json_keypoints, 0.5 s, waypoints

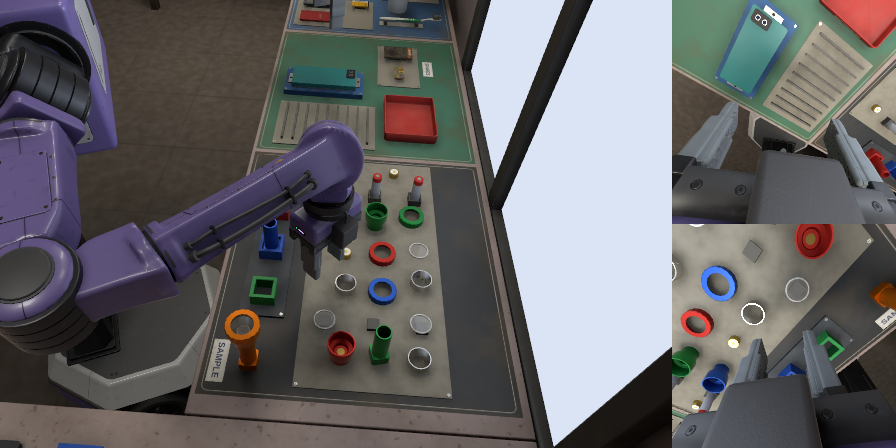R 389 -449 117, 0 1 -100, -90 -43 0, 41. L 581 82 230, 0 0 -100, 0 -100 0, 94. Base. Camera 224 -873 722, 26 60 -75, 94 -35 4
{"right": {"points": [389.4, -449.7, 236.7, 416.5, -435.7, 116.7, 361.7, -461.9, 116.7]}, "left": {"points": [580.7, 81.9, 350.1, 580.7, 24.9, 230.1, 580.8, 138.9, 230.1]}, "base": [0.0, 0.0, 0.000]}

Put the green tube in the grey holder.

{"right": {"points": [438.8, -572.7, 230.4, 466.2, -559.7, 110.4, 411.3, -586.0, 110.4]}, "left": {"points": [580.8, 81.9, 350.1, 580.8, 24.9, 230.1, 580.8, 138.9, 230.1]}}
